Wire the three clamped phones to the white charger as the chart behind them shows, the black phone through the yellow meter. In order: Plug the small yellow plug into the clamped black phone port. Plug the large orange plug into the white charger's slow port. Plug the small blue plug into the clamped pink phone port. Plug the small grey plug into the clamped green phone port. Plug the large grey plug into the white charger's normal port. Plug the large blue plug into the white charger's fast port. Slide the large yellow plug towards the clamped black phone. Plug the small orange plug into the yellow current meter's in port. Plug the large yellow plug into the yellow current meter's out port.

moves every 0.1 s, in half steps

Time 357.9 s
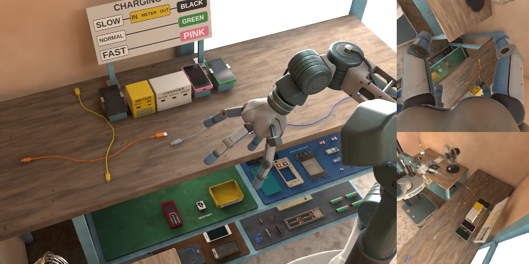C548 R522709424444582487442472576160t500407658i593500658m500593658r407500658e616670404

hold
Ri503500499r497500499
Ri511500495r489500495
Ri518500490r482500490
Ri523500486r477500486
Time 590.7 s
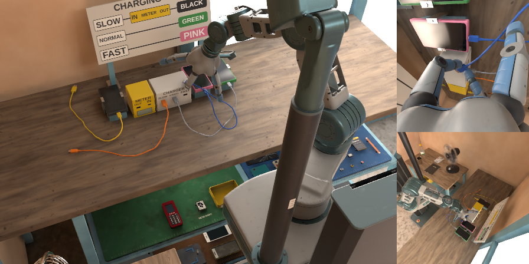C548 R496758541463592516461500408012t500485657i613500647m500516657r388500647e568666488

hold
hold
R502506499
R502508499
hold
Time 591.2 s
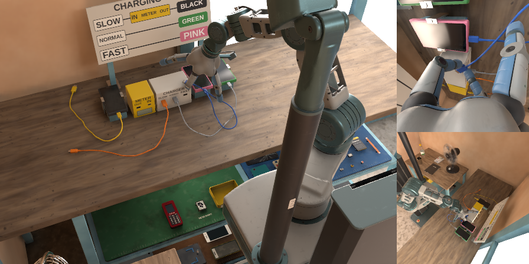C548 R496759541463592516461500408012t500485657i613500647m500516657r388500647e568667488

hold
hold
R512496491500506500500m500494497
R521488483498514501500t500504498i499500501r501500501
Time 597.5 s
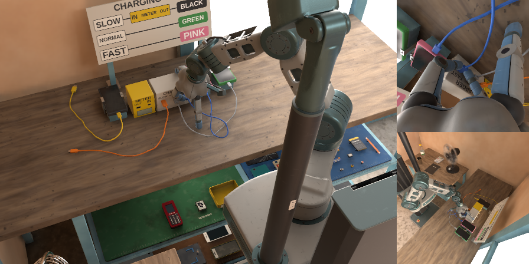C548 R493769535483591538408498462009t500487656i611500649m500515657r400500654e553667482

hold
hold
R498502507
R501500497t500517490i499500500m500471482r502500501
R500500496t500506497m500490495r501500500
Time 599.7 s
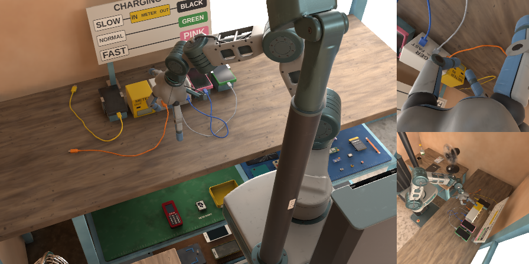C548 R473757509476594525411489456022t500480658i623500639m500521658r378500639e551664474

R430508420474492489500i501500499
R426508422468492478500
R424508423465492471500
R426508422462492470500
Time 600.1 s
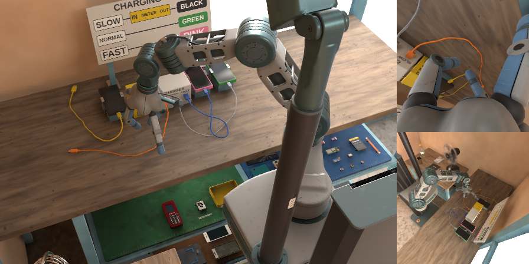C548 R459758491489599504412492454022t500480658i624500638m500521658r376500638e533670476

R427510426461492468500
R433518439467494470500
R440536453473494474500
R458550469478496483500
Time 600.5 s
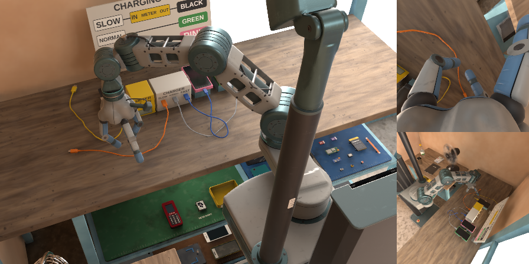C548 R445762477510598482413500450022t500480658i624500638m500521658r376500638e506681480

R479560491
R494558507495500498500
R499546509
R498530505
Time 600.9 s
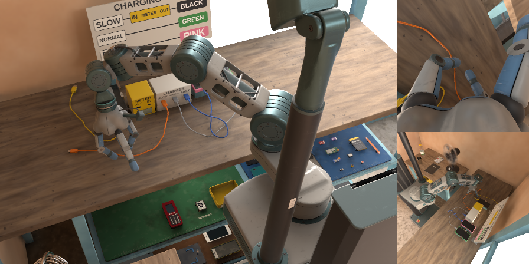C548 R443774476515596476414501450022t500480658i624500638m500521658r376500638e498688482

hold
R503502501r501500501
hold
hold
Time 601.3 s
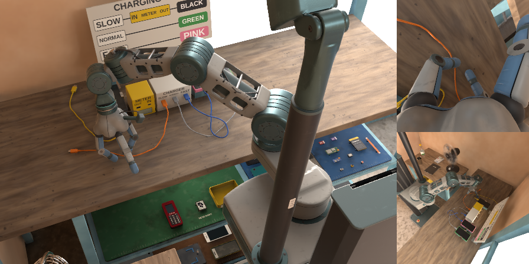C548 R442775477514596477414500450022t500480658i624500638m500521658r376500638e498689482

R500500500
hold
hold
hold
R505500485
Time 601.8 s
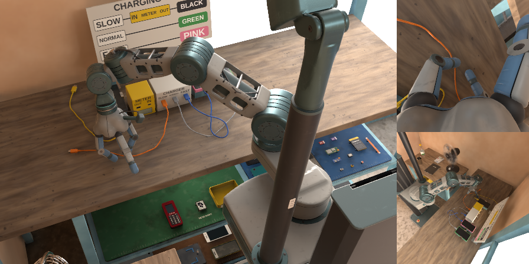C548 R442775476514596477413500450022t500480658i624500638m500521658r376500638e498689482

R511502468e510494487
R516502453e515496483
R517500450r501500501e516490481
R516500448
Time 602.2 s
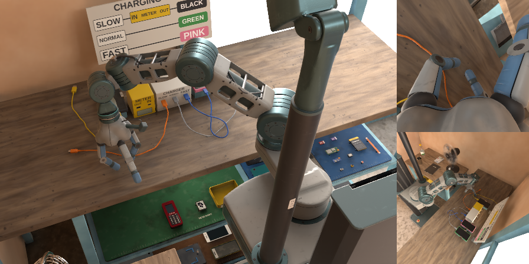C548 R445775467514596477414500450022t500480658i624500638m500521658r376500638e501687479

R516500448
R516500448
R518500448
R518500448
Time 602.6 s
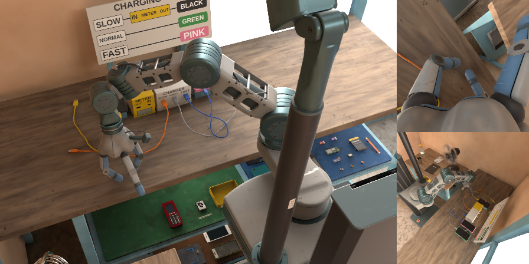C548 R449775456514596477413500450022t500480658i624500638m500521658r375500637e504684473

R518502448r502500502
R521500449
R521500449r503500503
R523500450
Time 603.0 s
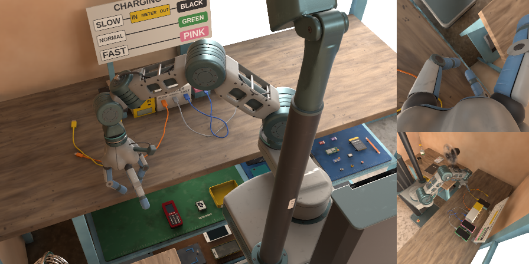C548 R453775446514596477413500450022t500480658i624500638m500521658r374500637e506681469

R523500450
R523500450r504500504
R521500449
R521502451
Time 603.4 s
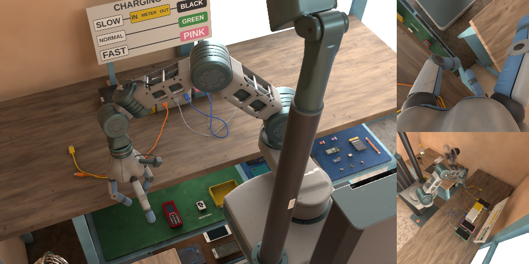C548 R457775436514596477413500450022t500480658i624500638m500521658r376500638e509678464

R522500453
R516486466
R508470482
R500460500
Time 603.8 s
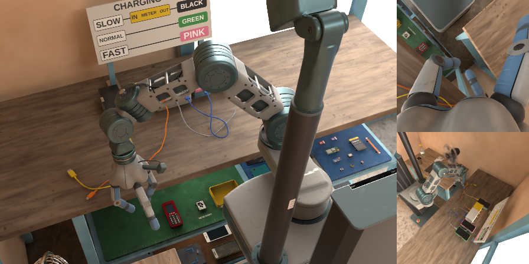C548 R460771430514596477414500450022t500480658i624500638m500521658r378500640e511676461

R497460510r499500499
R495472509r498500498
hold
hold
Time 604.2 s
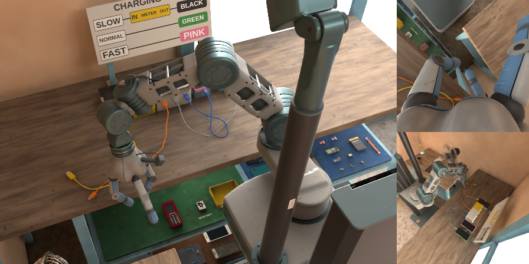C548 R460767431514596477414500450022t500480658i624500638m500521658r376500639e512674462

hold
hold
R487498510506498510500t500498500m500502500
R468494523514496520500e528500493
R450490537523492532500e535496486
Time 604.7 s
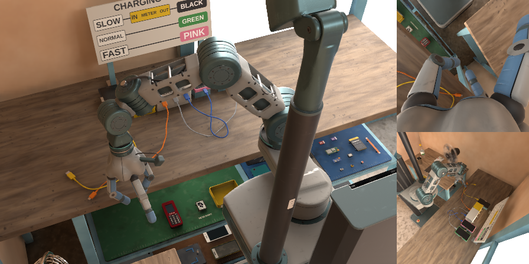C548 R456766433508598481414497448024t500478658i624500638m500522658r376500638e514674461

R437488547529490540500
R427488555531488541500
R423486561530488533500
R417486563521486515500
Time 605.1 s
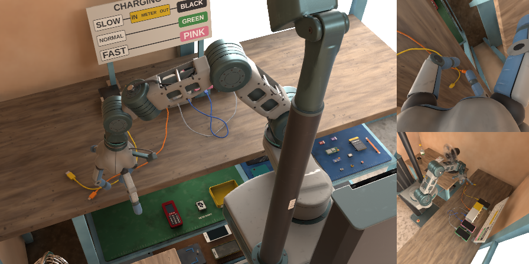C548 R441764444483599499421486440026t500478658i624500638m500522658r376500638e518673458

R415488562510486498500
R416490559502486484500
R420490558499488477500
R430498545497488477500
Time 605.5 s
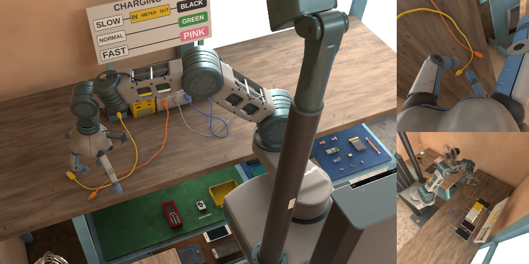C548 R424761457492600501427495432026t500478658i624500638m500522658r376500638e500681460

R442510534498492484500
R462520517499496492500
R477524507
R489516500
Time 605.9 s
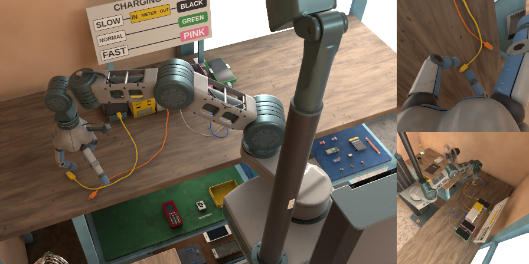C548 R416765461500600500430500429026t500478658i624500638m500522658r376500638e487690460

hold
hold
hold
hold
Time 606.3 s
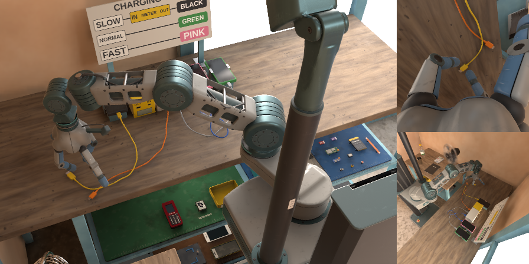C548 R415765461500600500430500429026t500478658i624500638m500522658r376500638e487691460

R491512499
R480526497
R472534494
R470536495500498500500
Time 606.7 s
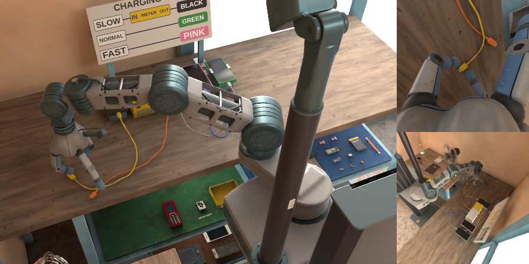C548 R412770460500600500429500429026t500478658i624500638m500522658r376500638e483694459

R474536495
R477536496
R484530498
R491522499
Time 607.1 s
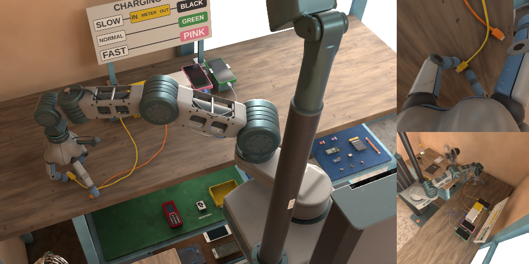C548 R407777459500600500430500428026t500478658i624500638m500522658r376500638e478700457

R497512499
hold
hold
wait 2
Rt500505500m500495500
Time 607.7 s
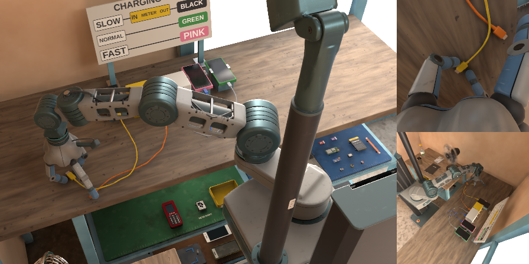C548 R407778459500600500430500428025t500478657i624500638m500522658r376500638e478701457

hold
Rt500505500m500495500
Rt500505500m500495500
Rt500505500m500495500
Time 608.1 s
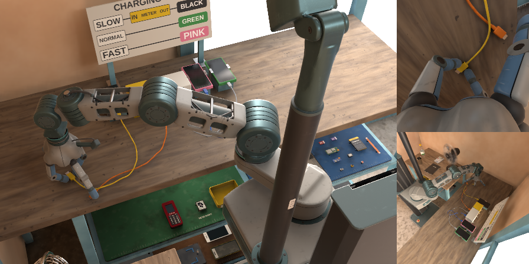C548 R406778459500600500430500428014t500483658i624500638m500517658r376500638e478701457

Rt500505500m500495500
Rt500502499i499500501m500497498
Ri497500503r502500502
Rr503500502
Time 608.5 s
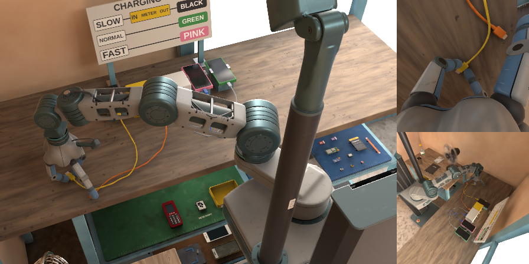C548 R406778459500600500430500428012t500485658i622500639m500516658r377500639e478701457

Ri496500504r503500503
Ri496500504r503500502
Ri496500503r504500503
Ri499500500
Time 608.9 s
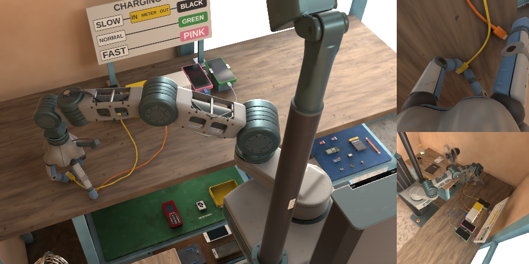C548 R407778459500600500430500428012t500485657i618500644m500516657r381500643e478701457

R501502502m500495498r503500502
R504492509500502500500t500502499i497500502r503500503
R504480522500504500500r503500503
R510480548500508500500m500495498r504500503
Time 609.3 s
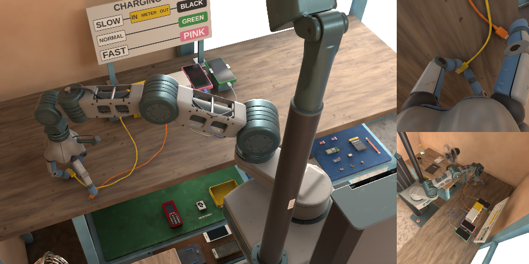C548 R407776462500600500429500430012t500485658i616500645m500516657r384500645e478700458

R513486570500514500500i497500503r501500501e508500538
R514494585500516500500t500503498i497500503r499500499e511508545
R514496585500516500500i497500502r501500500
R514500583500516500500i499500500r499500499
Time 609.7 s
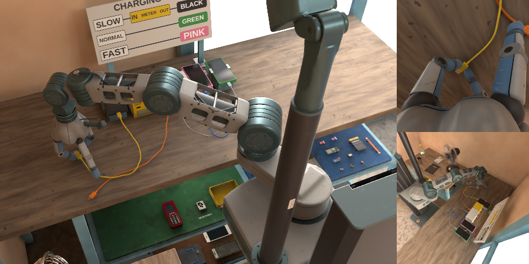C548 R410775479500600500421500438011t500485657i612500648m500516657r386500646e481701466

R511500582500516500500i502500499
R510504580500514500500i499500500r503500502
R508506570500512500500
R505514545502508499500i499500501
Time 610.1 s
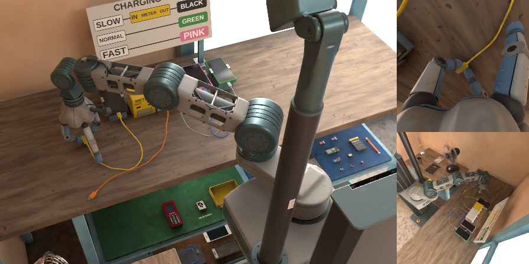C548 R412776495500600499416500446011t500485657i612500648m500516657r388500648e481704474

R500520522t500502499i499500500
R498516505
Ri499500500m500496498
Rt500501500i501500500m500499500
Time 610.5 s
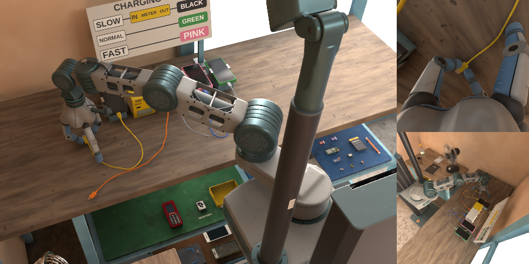C548 R412778496500600500415500447012t500485657i611500648m500516657r389500648e480706475

Rt500499500i500500501m500501500
Rt500497500i501500500m500504500
Rt500497500m500504500
hold
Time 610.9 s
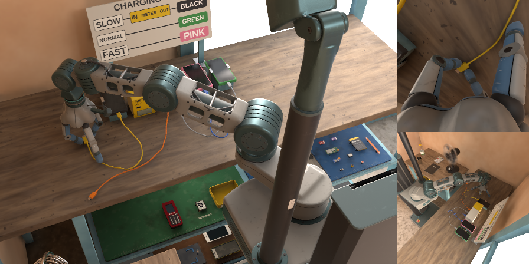C548 R412778496500600500415500447018t500482657i612500648m500518657r389500648e480706474

Rm500502500
Rm500502500
hold
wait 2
R502478499500498500500
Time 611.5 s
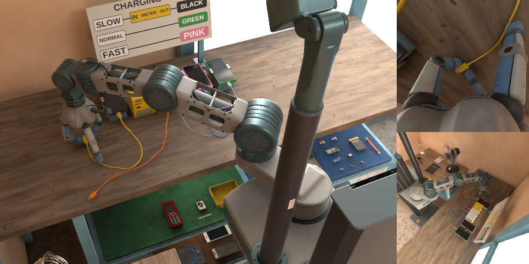C548 R412778496500600500415500447020t500481657i613500648m500520657r389500648e480706474

R502458495501492502500
R508454477505470507500t500499500i505500496r494500496
R514466460510446509500i508500493r491500493
R519474451515432511500t500499500i509500493r490500492
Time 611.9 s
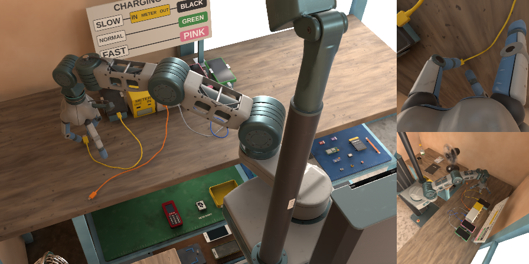C548 R413771492496600503428499430021t500481657i616500645m500521657r384500645e485697472

R517478450516428513500t500499500i507500494r493500494
R517480450515428511500r495500496e558456479
R518480448513428510500i502500498
R518482448512428508500i501500499
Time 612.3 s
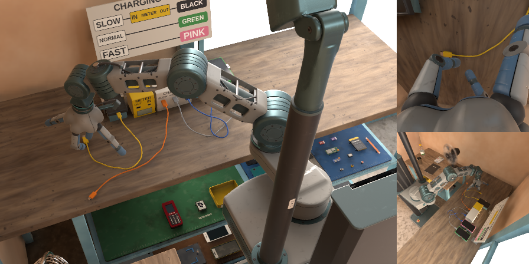C548 R416766482483598509472504404022t500480657i623500639m500521657r377500639e497687468

R518482448509426505500
R517486450506426498500
R515490451503426490500
R513492452501428487500
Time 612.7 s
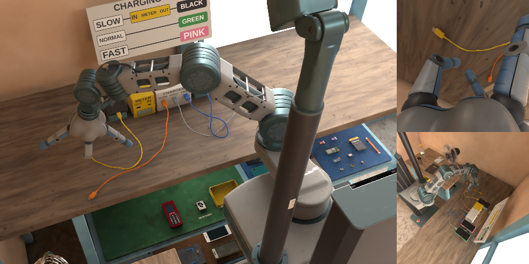C548 R420763471480598504525509404022t500480657i623500639m500521657r376500638e503682466

R512492450499428486500
R513492452498428484500
R513494452500430483500
R510500455501440487500
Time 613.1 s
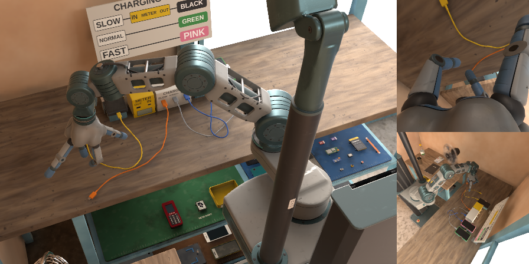C548 R423762461491600496570504429022t500480657i624500639m500521657r376500638e499683464

R512508459500454489500e484516487
R509518468500474494500
R506526476
R503520486
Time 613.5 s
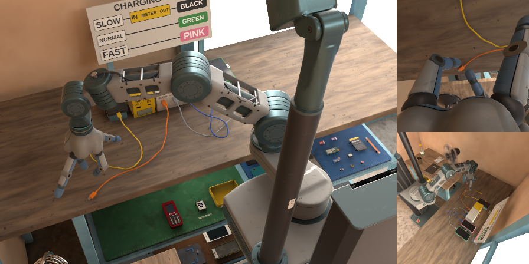C548 R425765454497600496585500447022t500480657i624500639m500521657r376500638e497685462

R500506496500500500500
hold
hold
R500500500
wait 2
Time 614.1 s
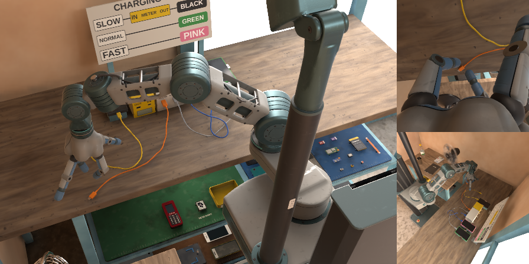C548 R425766453497600496585500447022t500480657i624500639m500521657r376500638e497685461

R500512489
R502524478
R503532469500498500500
R502532467
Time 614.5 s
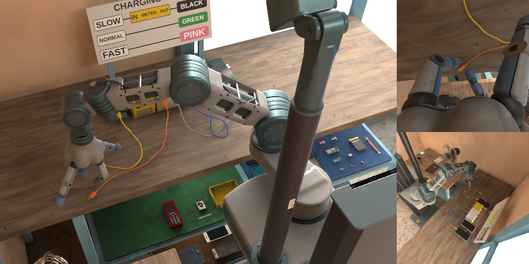C548 R425770449497600496585500447022t500480657i624500639m500521657r376500638e496687459

R503532469
R502534471498498501500
R503530481
R501524491500500500500
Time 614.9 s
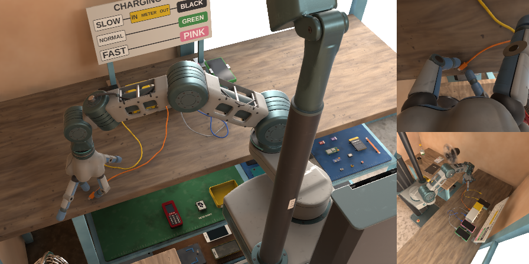C548 R425777444497600495585500448022t500480657i624500639m500521657r376500638e495689457

R501512497
hold
hold
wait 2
R500498500
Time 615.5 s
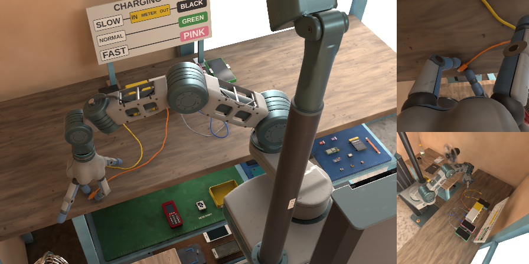C548 R425778443497600495585500448021t500480657i624500639m500520657r376500638e495689456

R500494500t500504500m500496500
hold
Rt500505500m500496500
Rt500505500m500496500
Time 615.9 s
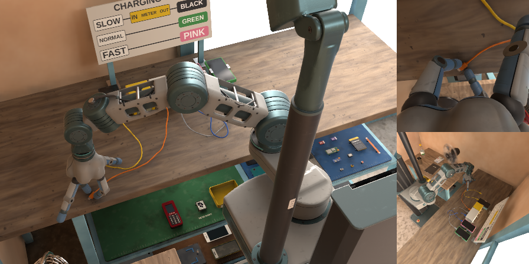C548 R425778443497600495585500448013t500485657i624500639m500517657r376500638e495689456

Rt500505500m500496500
Rt500505500m500496500
Rt500505500m500496500
Rt500505500m500496500
